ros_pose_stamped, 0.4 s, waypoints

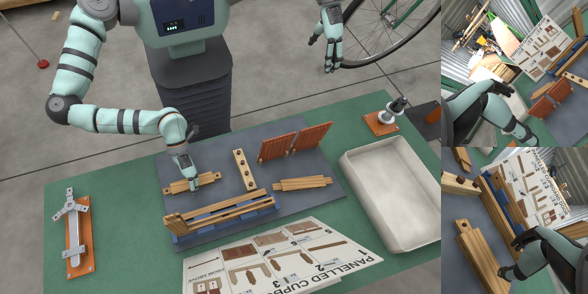R 526 -124 74, 19 -16 -97, 97 20 15, 45, tips 13 10 105, 18 68 105, 3 68 105. L 407 282 365, 0 0 -100, -100 0 0, 81, tips 13 10 103, 18 -89 104, 3 -90 105. Base. Camera 814 -98 832, -44 12 -89, 29 96 -2
right_pose: {position: {x: 0.5263, y: -0.1237, z: 0.0744}, orientation: {x: 0.634, y: 0.763, z: -0.002, w: 0.123}}
right_gripper: {position: 0.0454}
right_thumb: {thumb_x: 0.0130, thumb_y: 0.0102, thumb_z: 0.1047}
right_index: {index_x: 0.0179, index_y: 0.0682, index_z: 0.1053}
right_middle: {middle_x: 0.0030, middle_y: 0.0682, middle_z: 0.1053}
left_pose: {position: {x: 0.4069, y: 0.2817, z: 0.3648}, orientation: {x: 0.708, y: -0.706, z: 0.001, w: 0.001}}
left_gripper: {position: 0.0806}
left_thumb: {thumb_x: 0.0127, thumb_y: 0.0103, thumb_z: 0.1033}
left_index: {index_x: 0.0178, index_y: -0.0890, index_z: 0.1043}
left_middle: {middle_x: 0.0035, middle_y: -0.0895, middle_z: 0.1053}
base: {forward: 0.0000, left: 0.0000, turn_left: 0.000}

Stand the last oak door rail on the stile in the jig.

right_pose: {position: {x: 0.5117, y: -0.1156, z: 0.0577}, orientation: {x: 0.703, y: 0.711, z: -0.001, w: 0.000}}
right_gripper: {position: 0.0451}
right_thumb: {thumb_x: 0.0131, thumb_y: 0.0095, thumb_z: 0.1046}
right_index: {index_x: 0.0179, index_y: 0.0680, index_z: 0.1053}
right_middle: {middle_x: 0.0030, middle_y: 0.0686, middle_z: 0.1053}
left_pose: {position: {x: 0.4069, y: 0.2818, z: 0.3647}, orientation: {x: 0.708, y: -0.706, z: 0.002, w: 0.001}}
base: {forward: 0.0000, left: -0.0001, turn_left: 0.000}
